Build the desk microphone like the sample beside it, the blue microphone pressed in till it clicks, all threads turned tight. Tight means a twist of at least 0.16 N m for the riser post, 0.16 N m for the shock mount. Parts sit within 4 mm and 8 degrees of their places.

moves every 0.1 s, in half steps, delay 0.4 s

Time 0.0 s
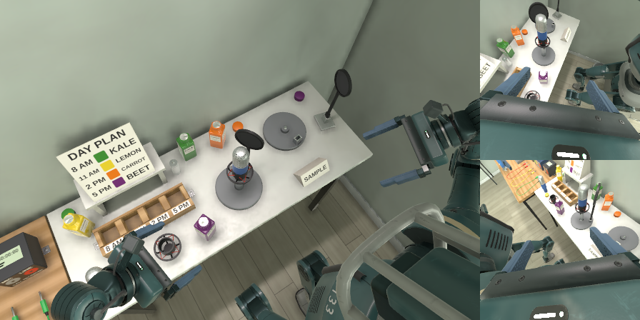C565 R579660324423563488488503599110e660690335 L475669279553566552568503427110e448669184

hold
B504499495
B513496481
B525491463
B535487448
B542484439
B544483435
B541484439
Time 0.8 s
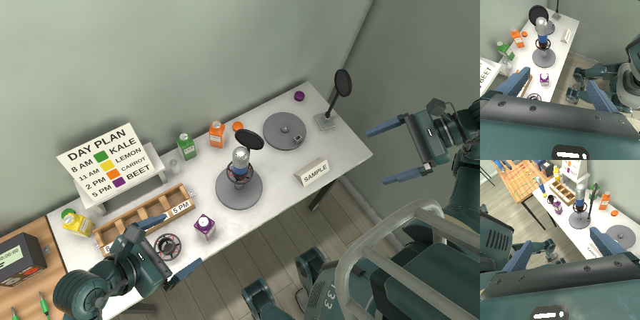C565 R582660327423563491491503600110e662690336 L475668286555566551565503424110e447669189

B534487449
B524491464
B512496482
hold
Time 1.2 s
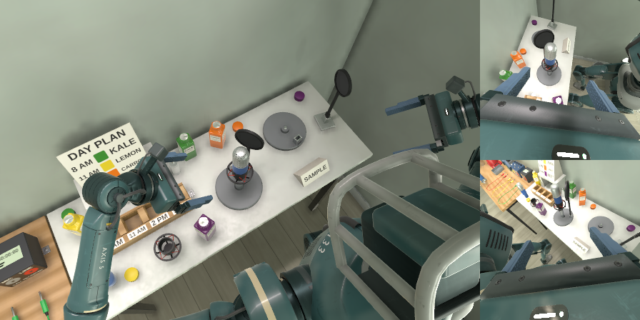C565 R595660344422563505510503599110e674690337 L483669323564566539550503414110e437669230

hold
hold
hold
hold
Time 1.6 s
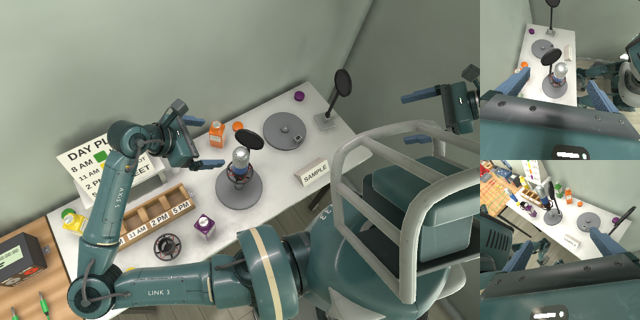C565 R603660351423563512519504598110e683690337 L490669341567567533542503409110e435669258

hold
hold
Le498490493
Le497482490
hold
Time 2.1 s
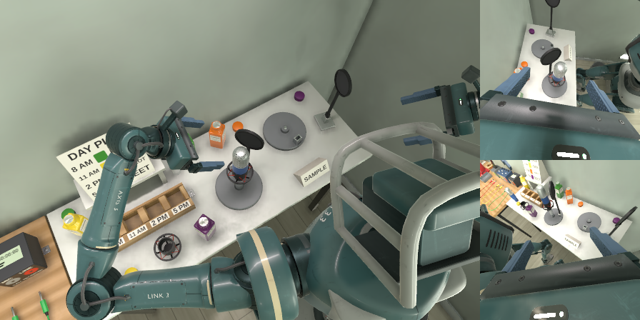C565 R603660350423563512518503598110e683690336 L489669339567566534542503409110e435669257

Re499500502 Le501484488
hold
L498498499501500498500e503490492
Re500500500 Le502488491
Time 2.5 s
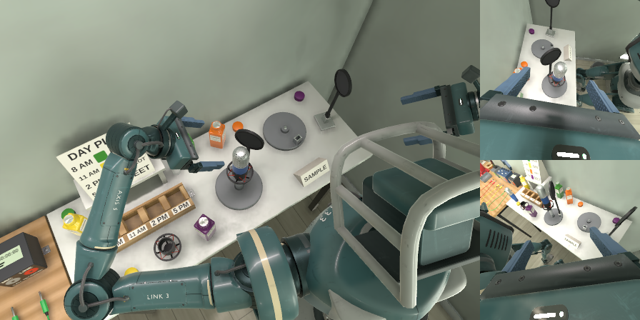C565 R603660350423563512518503598110e683690336 L490668339567567533542503409110e435666256

L499500502
hold
Le500490493
Le503488492
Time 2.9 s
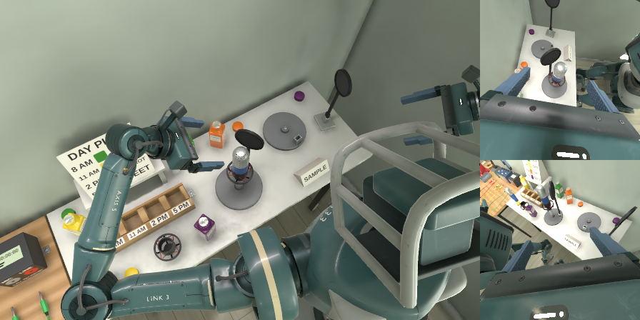C565 R603660350423563512518504598110e683690336 L489669339567566533542503409110e435664254

hold
Re500502500 L500500500501500498500e500490493
Le504492495
L502498501
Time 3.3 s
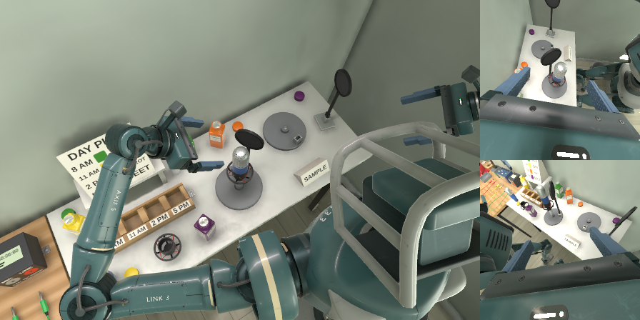C565 R603660350423563512518504598110e683690337 L489669340567567533542503409110e436663254

Re502500501 Le502490497
hold
hold
L501500498e504488495
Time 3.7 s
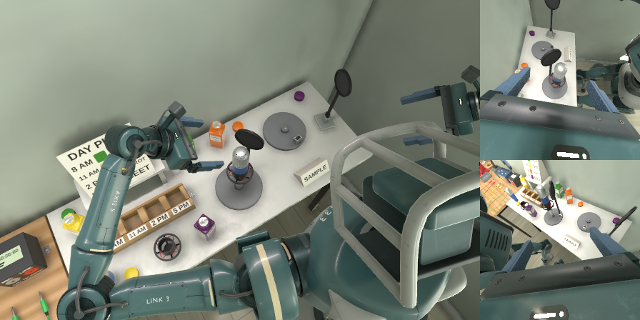C565 R603660350423563512518503598110e683690336 L489668340567566534542504409110e436660252

L503500500e504484495
Le502486497
L502502501498500499500
Le502486497
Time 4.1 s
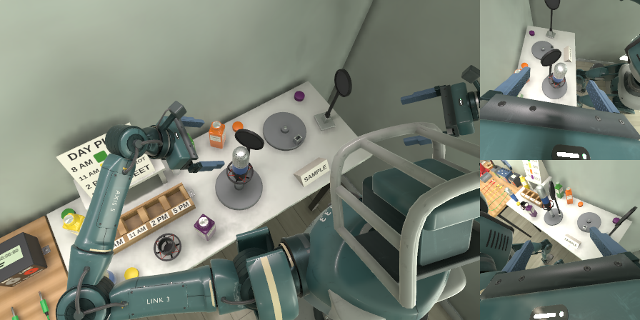C565 R603660350423563512518504598110e683690337 L489669339567567533542503409110e436658252

Le503482492
Le505478494
L500500500
hold
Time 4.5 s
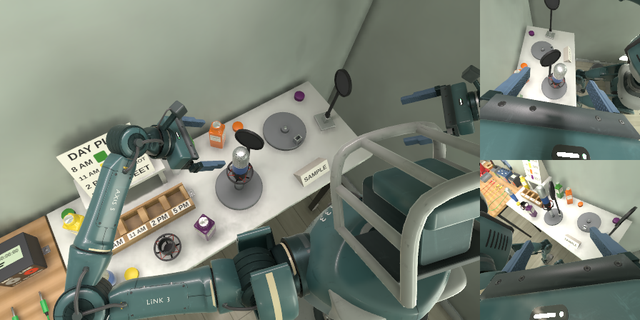C565 R603660350423563512518503598110e683690337 L490669340567567533542503409110e436657251

L500500500
hold
hold
L500504500500500500460
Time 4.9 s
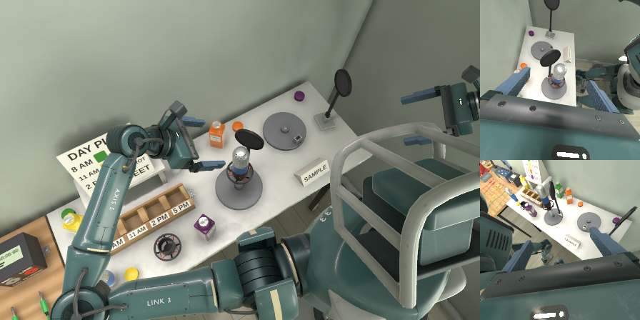C565 R603660350423563512518503598110e683690337 L489668339567567533543503410110e437653250

L494514505499500504460
L484528511496500509460
L473550519489498517460e500484520
L463570525486498525460e498486532
L458582528484498528466e498488542
L454586530483498529500e498492549
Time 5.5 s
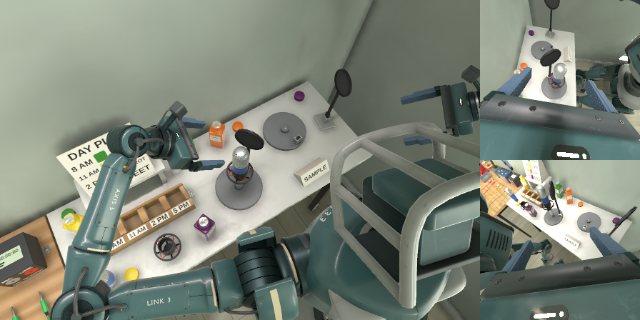C565 R603660350423563512518503598110e683690337 L489670340566568533543503410100e437653250

L454586530481496531500e498496552
L454586530483496532500e500498556
L453584529483496532500e502504557
L453584529483496532500e504508561
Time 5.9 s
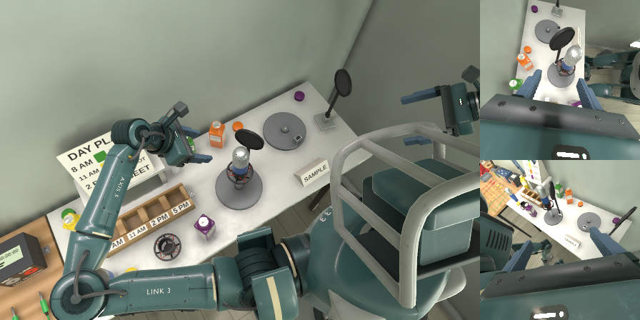C565 R603660350423563512518503598110e683690337 L480686346552582526543501410060e437649259

L450584529484496531500e507506560
L448580528484498531500
L448578525484498531500
L452570524487498527500e513512558
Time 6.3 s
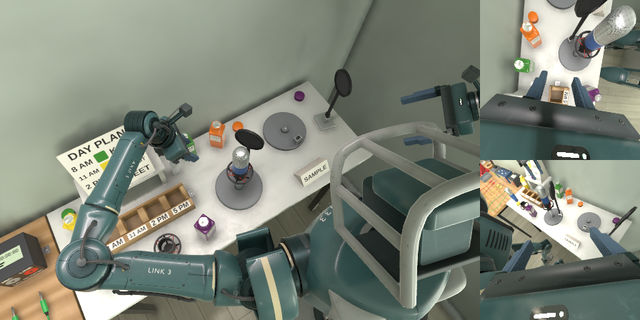C565 R603660350423563512518503598110e683690337 L472702352533593516545500411048e437649269

L464552518491498521500e510516543
L477534510493498515500e507514528
L488514506e505502514
L496504502e502498504
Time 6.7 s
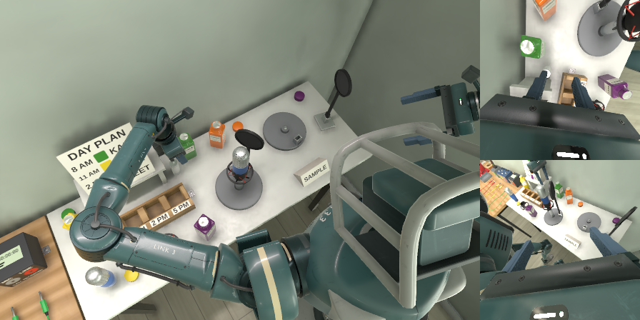C565 R603660350423563512518503598110e683690336 L461719358511599505547499412048e439650283

hold
hold
hold
hold
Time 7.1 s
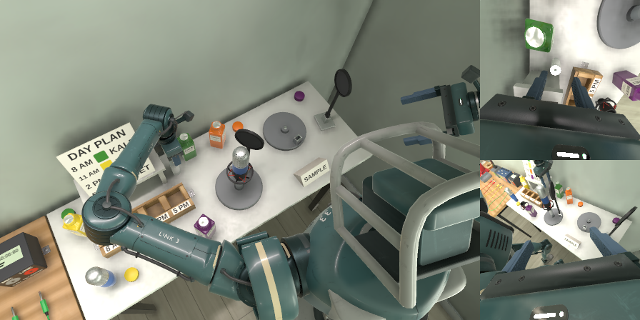C565 R603660350423563512518503598110e683690337 L455727361500600500548500412048e441652289

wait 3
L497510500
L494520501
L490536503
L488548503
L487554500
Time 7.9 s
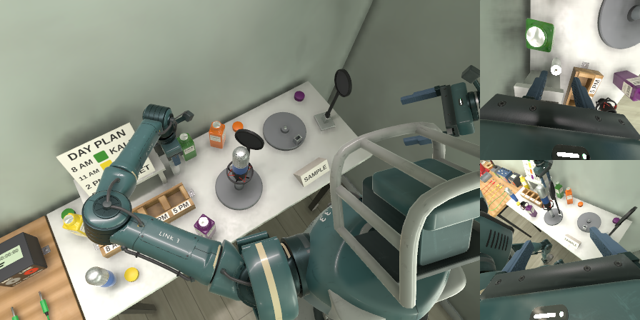C565 R603660350423563512518503598110e683690336 L455727361500600500548500412048e441652289

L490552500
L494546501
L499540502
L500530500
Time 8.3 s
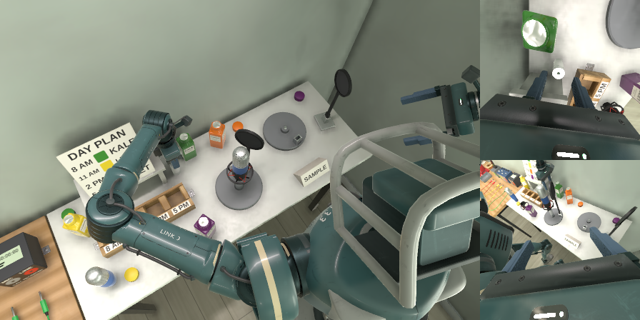C565 R603660350423563512518503598110e683690336 L453736362500600500548500412048e441655291

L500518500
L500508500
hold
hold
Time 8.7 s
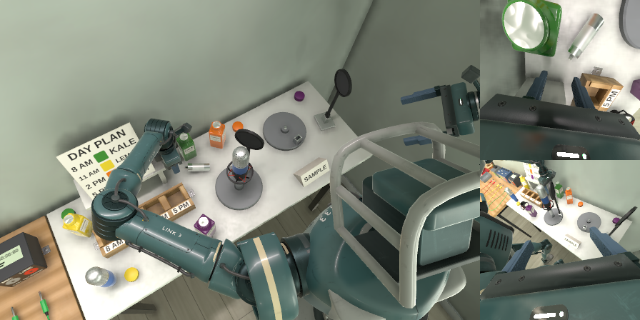C565 R603660350423563512518503598110e683690336 L453745362501600500548500412048e441659293

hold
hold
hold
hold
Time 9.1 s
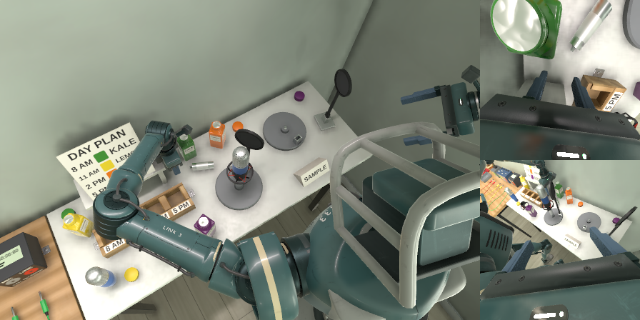C565 R603660350423563512518503598110e683690336 L453747362501600500548500412048e442661294

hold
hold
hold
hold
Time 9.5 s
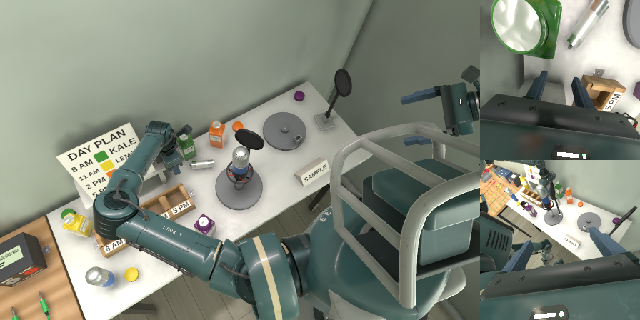C565 R603660350423563512518503598110e683690336 L453747362501600500548500412048e442661294

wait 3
L500490500
L500478500
L504458501
L509444502500498500500
L518442503500492500500
L525452504500486500500e503476500
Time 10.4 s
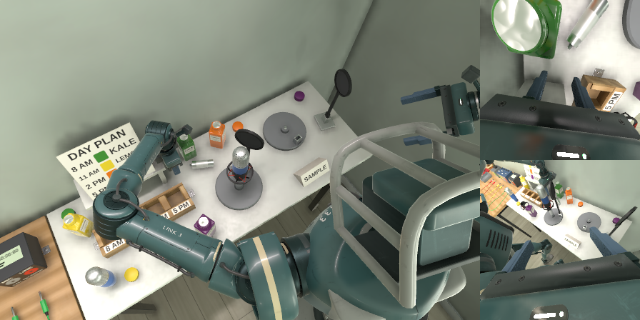C565 R603660350423563512518503598110e683690337 L452746362501600500548500412048e441660293

L525470504502476501500e505476504
L523486503502468501500e503486502
L518494503500464500500
L513494503501464498500
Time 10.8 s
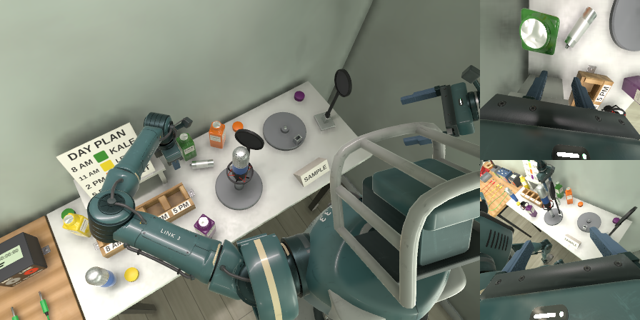C565 R603660350423563512518503598110e683690337 L454736362500600500550500413048e441656291

L512496501503462500500
L513496503503462500500
L513498503503464500500
L512498504503464500500
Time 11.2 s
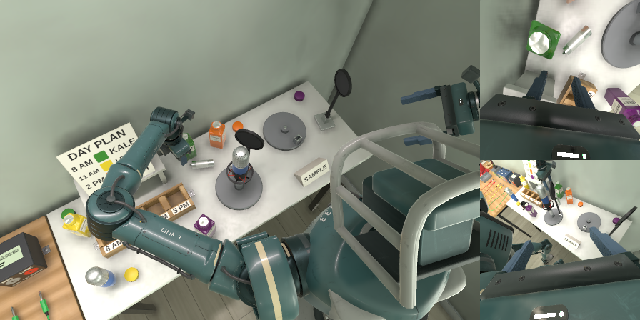C565 R603660350423563512518503598110e683690336 L459731363500600502568501426048e442653292

L512498501501462498500
L513496503501462498500
L513496503503464500500
L513498503503464500500
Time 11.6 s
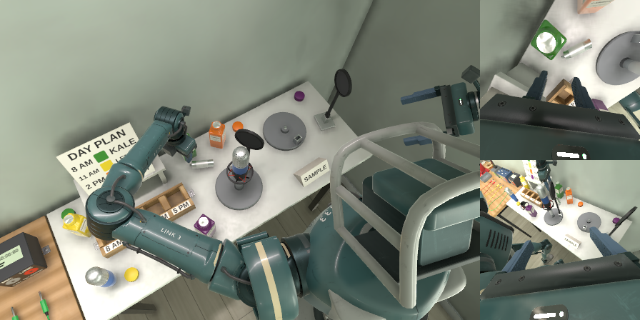C565 R603660350423563512518503598110e683690336 L462730364500600504585502448048e442652292

L512500501501462498500e498506499
L512500501501462498500e497512498
L512500501501464498500e498506499
L513502503502464497500e502498504
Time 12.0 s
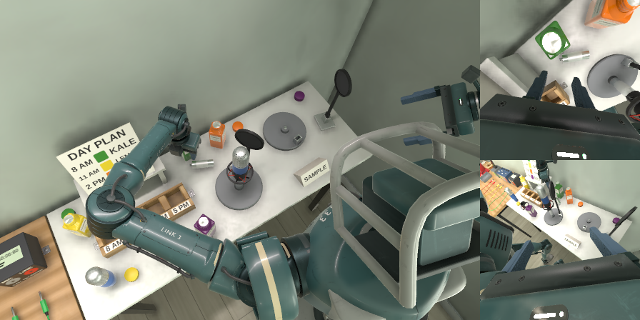C565 R603660350423563512518503598110e683690336 L465730364499600506596502474048e442652292

L513502503504464498500
L513502503504462498500
L512504501502462497500
L512508501502464497500
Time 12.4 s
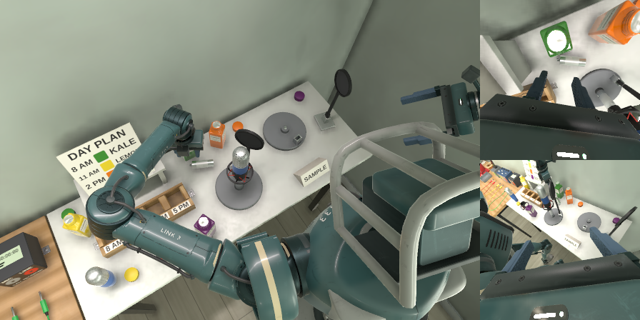C565 R603660350423563512518503598110e683690336 L467730364499600507600501501048e442653292

L510508500502464497500
L510510500502462497500
L507510500502462497500
L506512502502464497500
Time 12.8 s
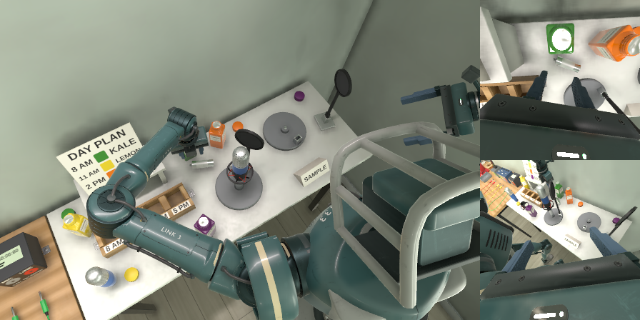C565 R603660350423563512518503598110e683690336 L470730365499600510596498529048e442653293

L504512501502464497500
L504512501502464497500
L506512502502462497500e502498504
L506512502501462496500e502498504
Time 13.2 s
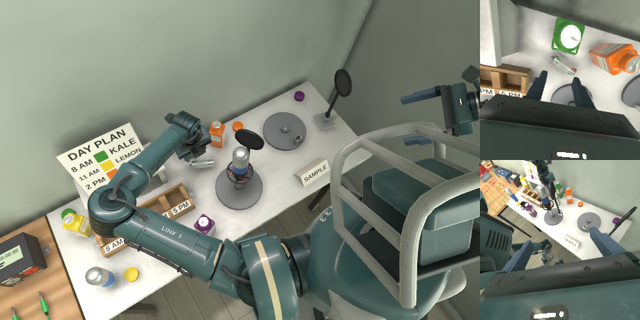C565 R603660350423563512518503598110e683690336 L472732365499599512584495554048e442654293

L506510502502464494500e502500504
L506510502504464495500
L508510503502464497500
L509510502502462497500
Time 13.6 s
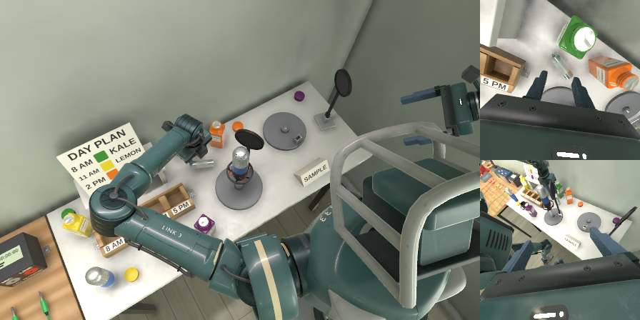C565 R603660350423563512518503598110e683690336 L473735365498599513566491575048e442654294

L510508503504462495500
L509508502504464495500
L510508503502464494500
L510506503502464494500
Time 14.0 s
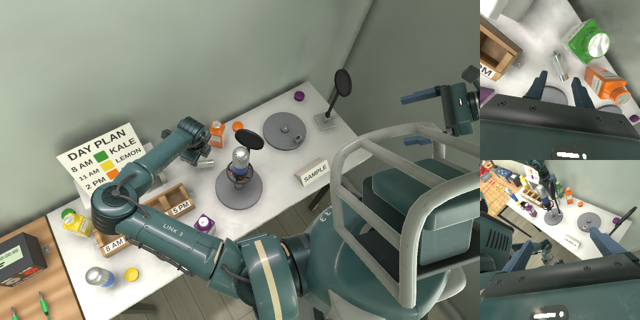C565 R603660350423563512518503598110e683690336 L475738366498599515539487591048e443655296

L510504503504464495500
L510504503504468495500
L509502502504476495500
L506502502502484497500
